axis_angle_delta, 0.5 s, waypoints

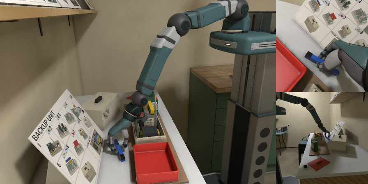R 700 186 24, 1 16 -99, 100 4 2, 14, tips 15 30 123, 21 59 125, 4 60 125. Camera 785 1007 587, -20 -92 -35, -97 23 -5

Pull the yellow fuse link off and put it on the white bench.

position: 0.0 0.0 -0.1; rotation: 0.69 0.46 0.56 0.1; gripper: 2.4; thumb: 0.0 -0.3 0.1; index: 0.0 0.8 0.0; middle: 0.0 0.8 0.0
